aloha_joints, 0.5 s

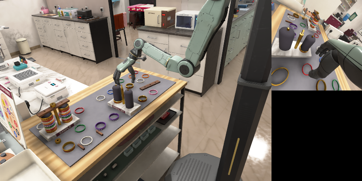R joints 9 11 97 31 -87 -53, 590 34 118, 0 1 -100, 67 75 1, 76, tips 20 8 149, 27 104 150, 5 104 150, -16 104 146. Torso joints 773. Base. Camera -92 942 723, 48 -71 -51, -85 -52 -7
[0.164, 0.188, 1.700, 0.543, -1.517, -0.928, 0.66, 0.020, 0.008, 0.149, 0.027, 0.104, 0.150, 0.005, 0.104, 0.150, -0.016, 0.104, 0.146, 0.773, 0.000, 0.000, 0.000]

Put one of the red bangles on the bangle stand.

[0.162, 0.118, 1.583, 0.479, -1.252, -0.847, 0.67, 0.020, 0.008, 0.149, 0.027, 0.104, 0.150, 0.005, 0.104, 0.150, -0.016, 0.104, 0.146, 0.773, 0.000, 0.000, 0.000]
